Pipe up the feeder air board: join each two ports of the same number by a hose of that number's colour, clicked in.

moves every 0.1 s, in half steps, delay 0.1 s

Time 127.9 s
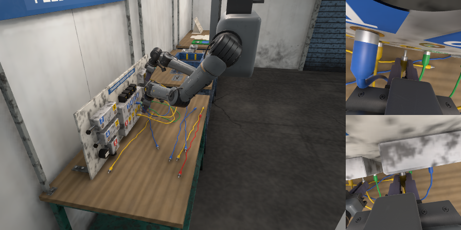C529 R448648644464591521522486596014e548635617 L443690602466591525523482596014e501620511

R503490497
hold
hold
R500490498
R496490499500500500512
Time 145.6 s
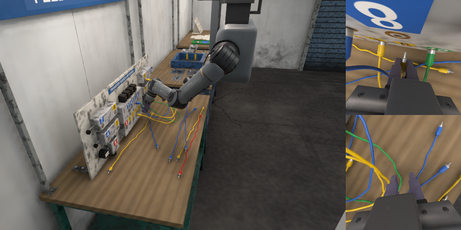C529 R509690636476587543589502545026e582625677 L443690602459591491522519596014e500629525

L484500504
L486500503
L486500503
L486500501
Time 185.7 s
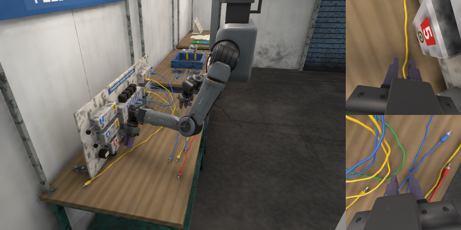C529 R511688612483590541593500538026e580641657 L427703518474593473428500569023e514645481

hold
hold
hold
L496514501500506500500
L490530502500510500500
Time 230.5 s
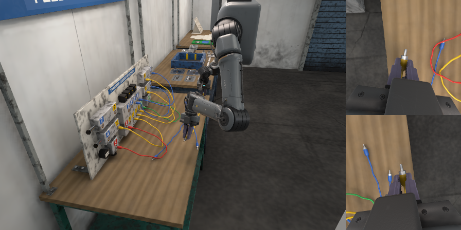C529 R550679646501593536600503491014e624595664 L513678506480593469416500554014e553611441

R481474471497464505500 L512472497500532498500
R476464465498464502500 L501464496500532500500
R468458458498462502500 L491456496500532500500
R463454447498464502500 L480448494500532500500
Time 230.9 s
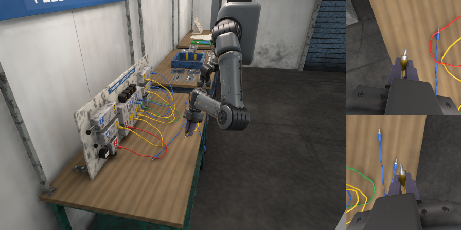C529 R543671638488593534598506520014e613588677 L513670505473593474432500573014e551606435

R457454436497464503500 L472446496500530500500e527484486
R450456423497466503500e470548478 L466446495500530500500
R446462416498468502500 L465452498500528500500
R441470411498472502500 L463458498498524500500
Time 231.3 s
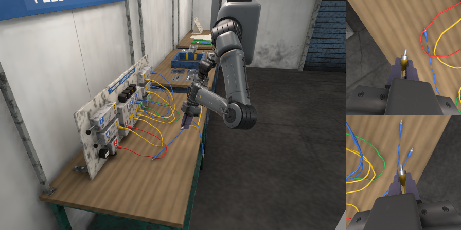C529 R532662621478593528590509544014e604597675 L505659504468593481449500586014e558604433

R440478409498474502500 L462464503500522500500
R442486408498476502500 L462472506500522500500e539516526
R440490409498476502500 L462478505500522502500e559532554
R440494407496476501500 L463482498498518500500e555536561
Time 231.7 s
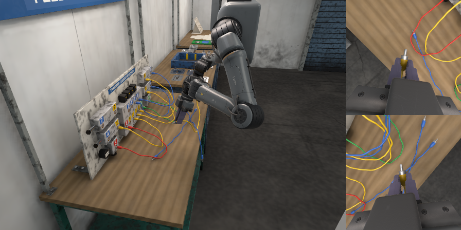C529 R520659603472593523581510558014e592614661 L498653505465593486462500593014e568608440

R437496412497478503500 L460482505500518500500
R430498415498478502500 L450482507498520500500
R428500418498476502500 L448486508498520500500
R427502422497476503500 L445488510500520500500
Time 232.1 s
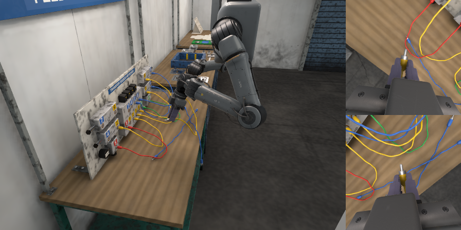C529 R506659584467593517570512571014e577623645 L488650506464593490475500597014e574616454

R419502430497476503500 L438488514500522500500
R412504438498476502500 L430490518500522502500
R407506443498474502500 L424490517500524502500
R403508452497472505500 L418492517500524500500
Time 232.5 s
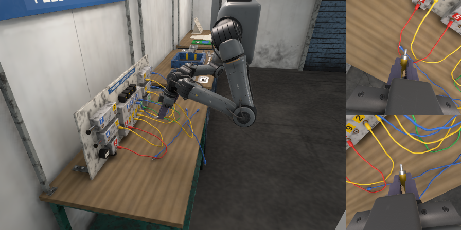C529 R487660570464593509555513583014e564626631 L473648510463593497492500600014e571625475

R401512461497470505500 L415492521500526500500
R398518468497470503500 L411494522498526500500
R400526474498472502500 L410496520498524500500
R403538481499474504500 L412496520500522502500
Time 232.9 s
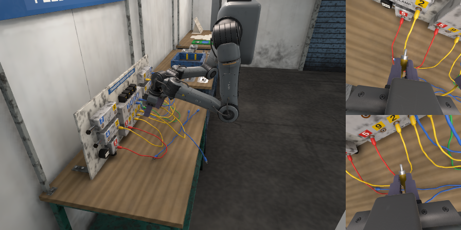C529 R465664562461592499535516592014e551625623 L454647514463593504511500599014e555629493

R407548488497476505500e428472498 L415496521500520502500
R419564494497484503500e430468499 L424500517500514500500
R428574500498492500500 L431502514500508500500
R440578505 L443504511
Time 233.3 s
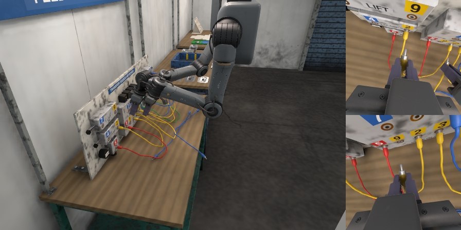C529 R445679560460591493522517596014e536618621 L435647519464593509522500597014e539628501

R449574510 L451504511
R459558511 L461504509
R472538511 L471502507
R487520505 L486502503
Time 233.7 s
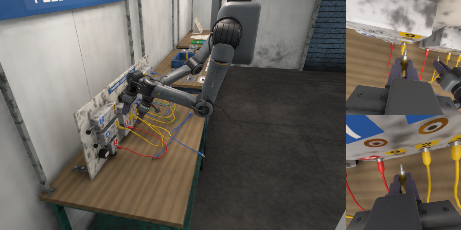C529 R437690562459591493522517596014e528614616 L427648521464593509522500597014e531627501

R497506503
hold
hold
R498500500 L498500500
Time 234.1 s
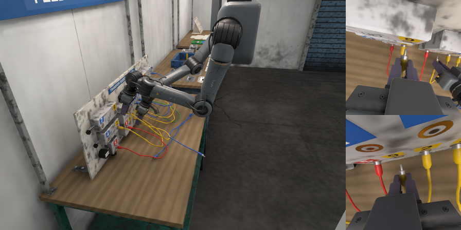C529 R436690562459591493522517596014e528613616 L427648521464593509522500597014e530627501

R492500502 L492500502
R484500502 L484498504
R482500502 L482498504
R484498502 L486498503
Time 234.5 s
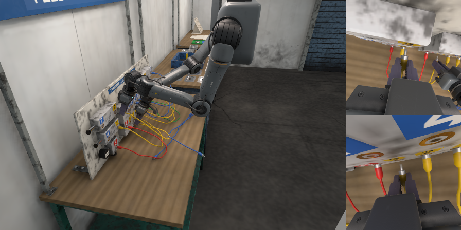C529 R434690563460591493522517596014e526612615 L424648522464593509523499597014e528626501

R486498503 L487500499
R486498501 L485500499
R481498506500500502500 L483498506
R477496507 L481494506500500502500
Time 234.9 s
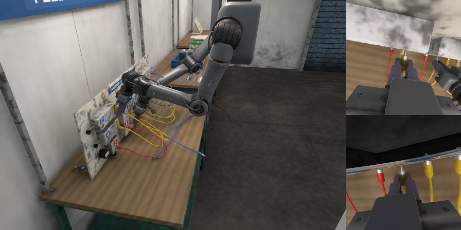C529 R431690563459591493522517596014e524610613 L422648522464593508522500598014e525625501

R471492509501502504500 L477494507501500504500
R470490511 L473492508501500506500
R464488512 L473490508
R456484516500504508500 L467488509502502508500
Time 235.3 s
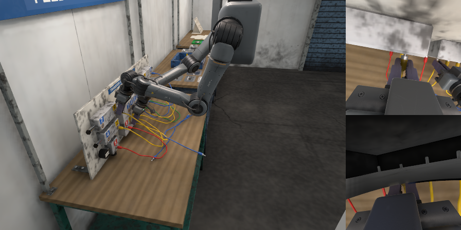C529 R430690563460591493522517596014e522609612 L421648522464593508522500598014e523625500

R453482517 L461486511
R451480519 L460484513504500509500
R451480519502504510500 L462484513
hold
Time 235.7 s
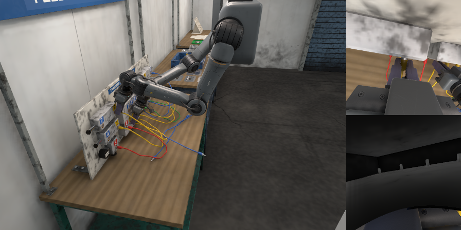C529 R429690564460591492522518596014e521608611 L420648522464593508522500598014e521624501

hold
R462484515502504508500 L475488508502500508500
R476490510501502506500 L483490506501500506500
R489494505501502504500 L493494504500500502500
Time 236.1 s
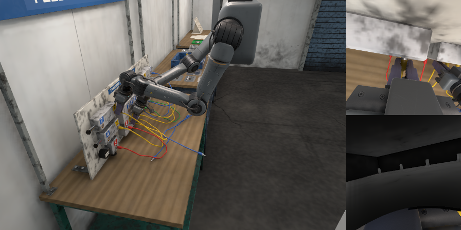C529 R429690564460591493522518596014e522608612 L420648522464593508522501597014e522625500

R498500500500500502500e504504507 L500498502502500500500
R502500500 L504498501
R504500501502500502512 L504500501500500500512
L504500501500502500500
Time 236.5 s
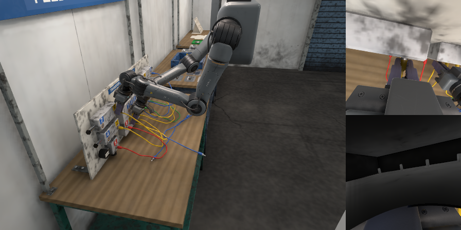C529 R429690564459591493522517596014e522609613 L420648523464593508522500598014e523625500

R502500502500500500500 L502500502
hold
hold
hold
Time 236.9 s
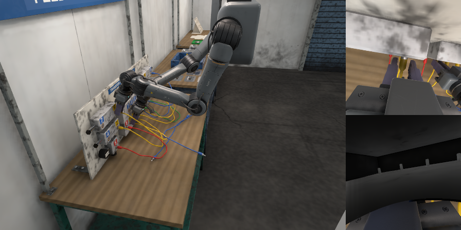C529 R430690564460591493522517596026e522609613 L420648523464593508523500597026e524625501

hold
hold
hold
R518486496 L512486499
R539472493 L526474498
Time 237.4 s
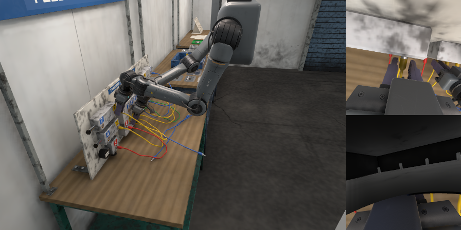C529 R432688563459591493522517596026e524610614 L422646522464593508523500597026e524625501

R565464498500500498500 L548478503
R583462504499500494500 L560486511500498500500
R596470515498506492500 L564506520500492500500
R598484527500514490500 L562524527502486498497
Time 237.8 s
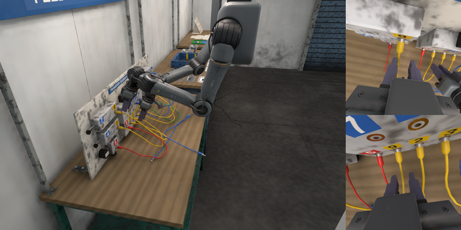C529 R448681564462592493524517595026e538619623 L433644525463593508520500598026e533628499

R594496536499524486500e578532517 L557534532501480496500
R586504544497532486500 L549534534502476498500
R572508547497534488500 L540534532503472497500
R564510545499536488500 L537530528503470495500
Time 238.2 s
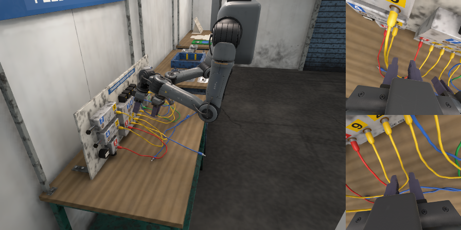C529 R469681574471596499548515586026e555625626 L445652533465594501499498600023e538628487

R556508547500536490500 L533528529503470495500
R552508548498536492500 L531526528503470495500
R552510550498536492500 L533528529503470495500
R551510552500536492500 L531526530503472495500
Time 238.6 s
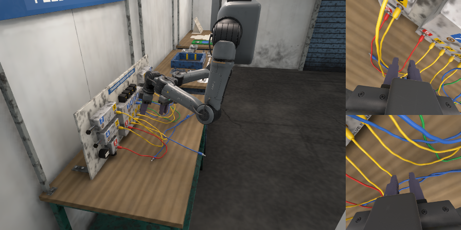C529 R479683584477597504569513572026e568628627 L451657538468595496479497598023e534627481

R549508553501536494500 L531526530501472496500
R547508555501536496500 L532528532502470498500
R547510555501538496500 L532528532503470497500
R545510553503538495500 L531526530503470495500
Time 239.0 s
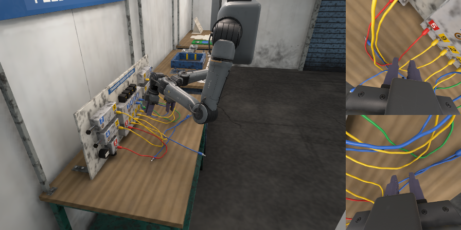C529 R490685595483598510586510550026e579628630 L458664545472595491458496590023e530626480

R545508553503536497500 L531526530503470495500
R544506558506536499500 L531528530503472495500
R544508558506536499500 L531528530501472496500
R543508556507536496500 L531528530502472498500
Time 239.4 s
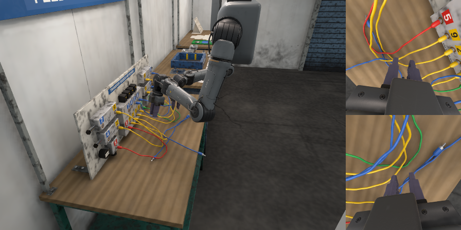C529 R500687608489598517597507524026e587626636 L466670551478597486438497579023e527626484

R543508554507536496500 L529530528503472497500
R543508554508536498500 L529532526503470495500
R543510556509536496500 L529534526501470496500
R544508558509534496500 L528536524501472496500
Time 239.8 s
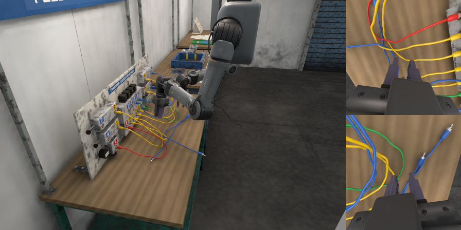C529 R510689621499596526600503494026e593623641 L473678558484597483420498561023e527626489

R545508553509534496500e525492513 L525538521503472497500
R550510556511536495500e527492508 L525544519503472497500
R555512563511534493500e533488509 L520554516501472496500
R561516570509532494500 L518562514501474496500
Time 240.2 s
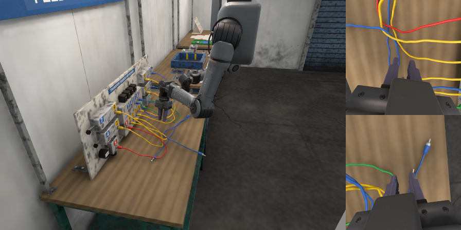C529 R522691635510594532595501468026e600621644 L477689562491598482409500542023e529627495

R563524570507526494500 L515568513502480498500
R559532560505516497500 L510566508502488500500
R540538540504508499500 L503554503502494500500
R522536524 L500538500
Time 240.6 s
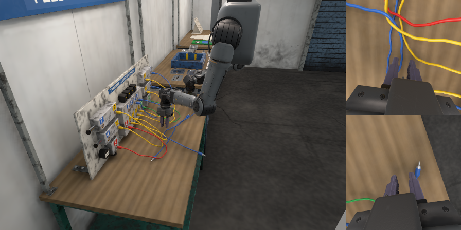C529 R533698646516593534591500458026e607617646 L479702563494598482406501534023e533627502

R508522508 L500520500
hold
L500500500
hold
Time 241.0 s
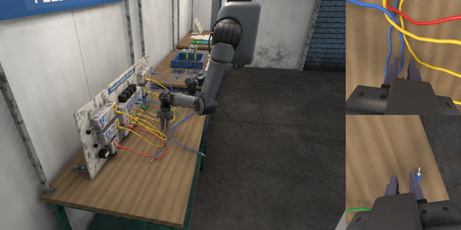C529 R533700647515593534591500458026e608617646 L479703563494598482406500534023e533627502

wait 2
R506506492500506500497 L504512499
R513510485500512500497 L508526498
R518514480500520500500 L508538498
R520518479500526500500 L504540499
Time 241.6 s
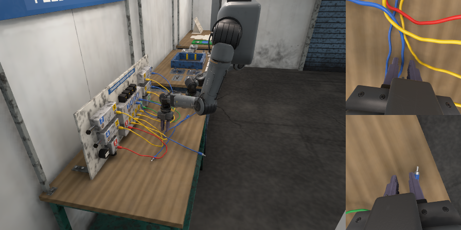C529 R536702644518593533587500450023e608618644 L481708563494598482406500534023e534627504

R518524480500532500500 L500532500e497498507
R516530482500532500500 L500522500
R511534487500520500500 L498512498
R508536492500508500500
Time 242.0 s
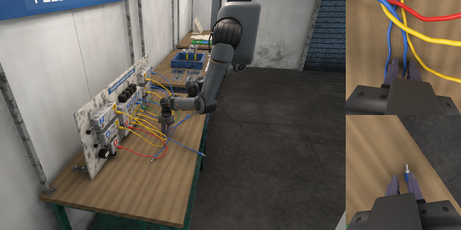C529 R539708640525593528574500433023e607620639 L480714563494598482406500534023e534627505

R503530497
R502522498
R500512500500500500500
hold
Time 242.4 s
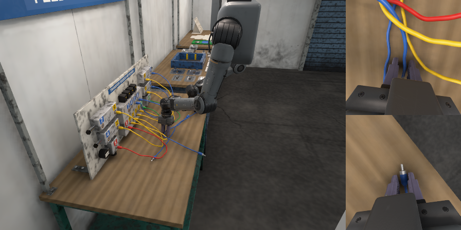C529 R540713639525593528574500433023e605621638 L480714563494598482406500534023e534627505

hold
R500500500500500500477
hold
hold
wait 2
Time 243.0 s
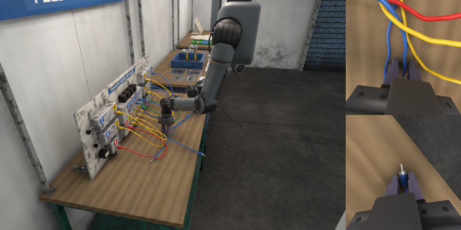C529 R540713639525593528574500432015e605621638 L481714563494598482406500534023e534627505

hold
hold
hold
R498484498
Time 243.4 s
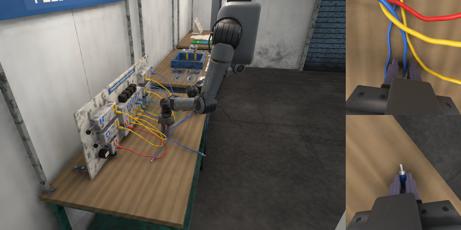C529 R540713639525593528574500432014e605621638 L480714563494598482406500534023e534627505

R495466495
R490448492500496500500
R487434489500492500500
R480426492500482500500
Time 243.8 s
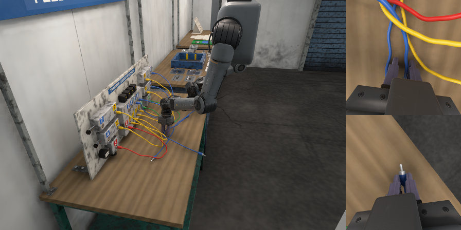C529 R537700638523593529577501436014e607620640 L480714563494598482406500534023e534627505

R471428498500472498500
R455440510500468498500
R443462521500466500500 L500500500
R446500533500466500500
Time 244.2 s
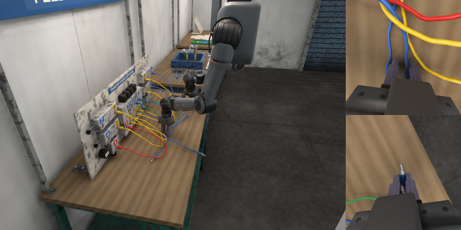C529 R527690641516593534590500457014e604619645 L480714563494598482406500534023e534627505

R454534539500468500500
R467558536500476500500
R482570529500484502500
R492572520500492502500
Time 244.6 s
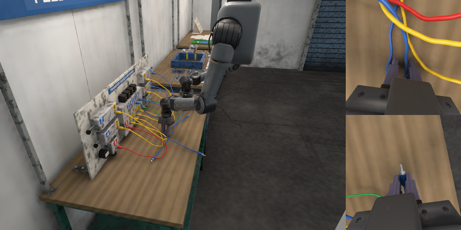C529 R521701647511593536596500471014e598620647 L480714563494598482406500534023e534627505

R497566513
R497550507
R499534504500500500516e484502504
R500518502
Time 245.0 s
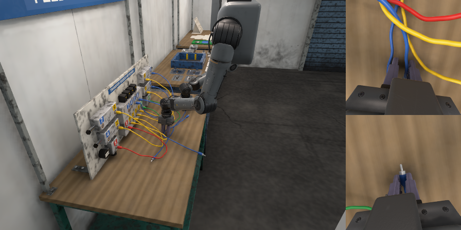C529 R521713650510592537596500472014e594621647 L481714563494598482406500534023e534627505

hold
hold
hold
hold
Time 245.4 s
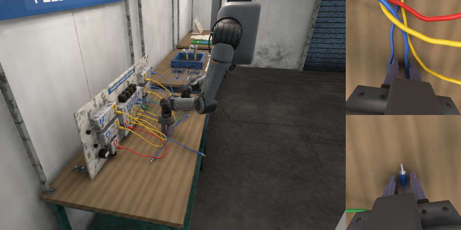C529 R521713650510592537596500472030e593621648 L481714563494598482406500534023e534627505

R500498500
R502486498
R500472492
R501460475
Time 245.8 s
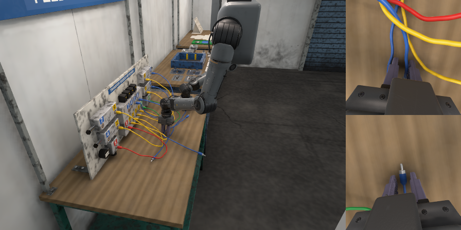C529 R521710649510592537596500472030e595620648 L481714563494598482406500534023e534627505

R498454455500500500503
R500462434500504500500
R499472422500508500500
R498486418500508500500
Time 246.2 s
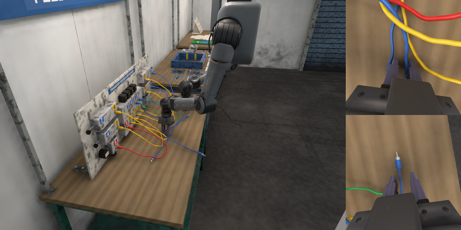C529 R520701633511593536595500469033e594621647 L481714563494598482406500534023e534627505

R498498427500508500500
R499504443
R499504459
R499502480
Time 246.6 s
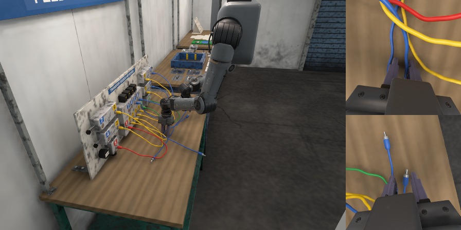C529 R520702623512592536594501466033e589623645 L481714563494598482406500534023e534627505

hold
hold
hold
hold
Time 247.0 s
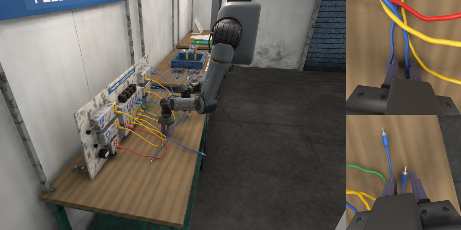C529 R520702622512593536594500466033e589623644 L480714563494598482406500534023e534627505

hold
hold
hold
hold
